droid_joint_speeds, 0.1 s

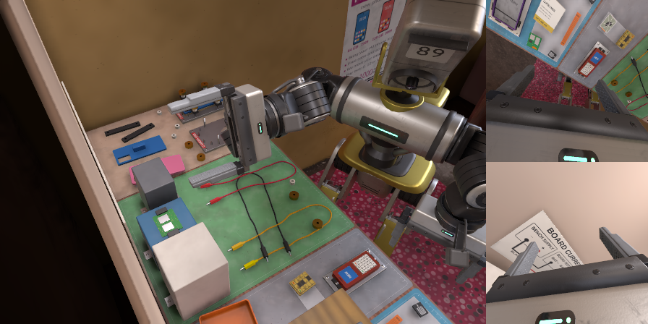R joints 88 9 -42 89 -13 -100 -30, 595 -157 447, 90 -43 -3, -11 -29 95, 110. L joints 126 48 -97 106 -62 102 -120, 381 200 217, 0 0 -100, 0 -100 0, 110. Torso joints 281. Base. Camera 840 138 794, -55 -43 -71, -62 79 -1

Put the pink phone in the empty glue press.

[0.28, 0.66, -0.87, -0.11, 0.97, -0.11, 0.80, 0.00, -0.03, 0.03, -0.02, 0.05, -0.03, -0.04, 0.01, 0.00, 0.020, 0.000, 0.000, 0.00]
